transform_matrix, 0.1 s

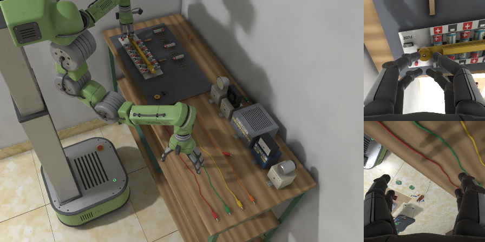R 331 -540 91, 0 -11 -99, 63 -77 9, 126, tips 18 -74 147, 18 74 147, -18 74 147, -18 -74 147. L 441 294 75, 1 0 -100, -14 -99 0, 22, tips 19 22 150, 18 -15 148, -18 -11 147, -18 11 146. Base. Camera -49 -1109 1206, 33 52 -78, 88 -47 6
right matrix: 0.773 0.634 0.005 0.331 0.631 -0.768 -0.114 -0.540 -0.069 0.091 -0.994 0.091; gripper: 0.126; thumb: 0.018 -0.074 0.147; index: 0.018 0.074 0.147; middle: -0.018 0.074 0.147; ring: -0.018 -0.074 0.147
left matrix: 0.989 -0.145 0.007 0.441 -0.145 -0.989 0.002 0.294 0.007 -0.003 -1.000 0.075; gripper: 0.022; thumb: 0.019 0.022 0.150; index: 0.018 -0.015 0.148; middle: -0.018 -0.011 0.147; ring: -0.018 0.011 0.146
base: 0.000 0.000 0.000

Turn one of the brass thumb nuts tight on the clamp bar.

right matrix: 0.773 0.634 0.004 0.331 0.631 -0.768 -0.113 -0.539 -0.068 0.090 -0.994 0.091
left matrix: 0.941 0.338 -0.002 0.441 0.338 -0.941 0.006 0.286 0.000 -0.006 -1.000 0.076; gripper: 0.019; thumb: 0.019 0.013 0.147; index: 0.018 -0.018 0.149; ring: -0.018 0.012 0.147
